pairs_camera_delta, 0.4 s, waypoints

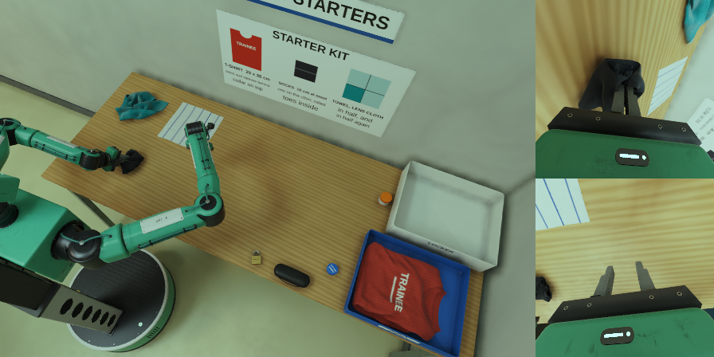R -301 -97 1568, -3 47 88, 92 36 -15, 40. L -696 -101 1672, 38 -10 92, 46 -84 -28, 4. Base. Camera 2303, 3 -48 -88

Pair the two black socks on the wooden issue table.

R: position x=+0 y=+0 z=+0 | L: position x=-5 y=+9 z=+3 rotation rx=+0.1 ry=+0.1 rz=+0.0 grip=-4 | base forward=+0 left=+0 turn_left=+0.0
